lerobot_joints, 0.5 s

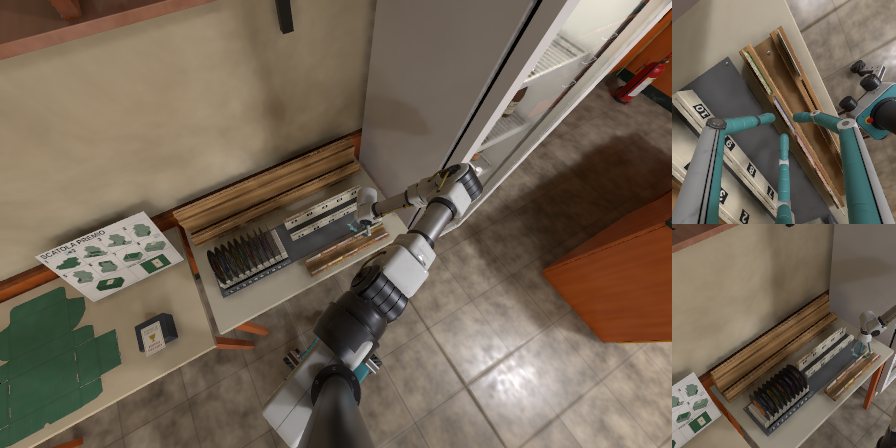R joints 22 92 -75 116 63 -43 -64, 278 -536 80, 0 0 -100, -18 98 0, 32, tips 0 -22 199, 19 11 200, -19 11 199. Torso joints 530. Base. Head -49 64. Camera 13 -59 1269, 29 -32 -90, -75 -66 0
{"j1.pos": 22.3, "j2.pos": 92.4, "j3.pos": -75.0, "j4.pos": 115.7, "j5.pos": 62.5, "j6.pos": -42.9, "j7.pos": -64.2, "grip.pos": 18, "thumb_x.pos": 0.0, "thumb_y.pos": -22.3, "thumb_z.pos": 199.4, "index_x.pos": 19.3, "index_y.pos": 11.2, "index_z.pos": 199.7, "middle_x.pos": -19.1, "middle_y.pos": 10.9, "middle_z.pos": 199.3, "t1.pos": 529.8, "forward.pos": 0.0, "left.pos": 0.0, "turn_left.pos": 0.0, "pan.pos": -48.7, "tilt.pos": 64.2}

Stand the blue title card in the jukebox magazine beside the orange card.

{"j1.pos": 21.8, "j2.pos": 91.3, "j3.pos": -75.4, "j4.pos": 114.3, "j5.pos": 61.8, "j6.pos": -42.3, "j7.pos": -64.0, "grip.pos": 14, "thumb_x.pos": 0.0, "thumb_y.pos": -18.3, "thumb_z.pos": 199.4, "index_x.pos": 15.3, "index_y.pos": 8.7, "index_z.pos": 199.7, "middle_x.pos": -16.1, "middle_y.pos": 9.4, "middle_z.pos": 199.3, "t1.pos": 529.8, "forward.pos": 0.2, "left.pos": 0.0, "turn_left.pos": 0.0, "pan.pos": -48.6, "tilt.pos": 64.2}
